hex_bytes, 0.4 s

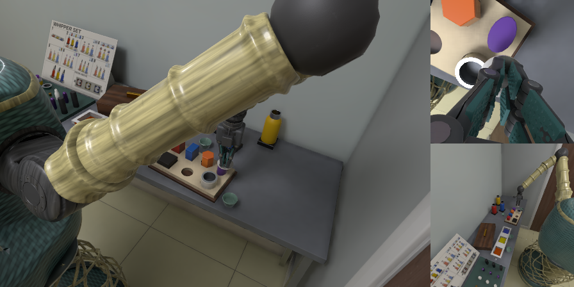R 103 632 694, 1 100 2, 96 -1 -27, 7. Base. Camera 765, 7 63 77, 99 -10 0

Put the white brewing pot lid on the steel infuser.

6976108DB8157FD803FF4800800800
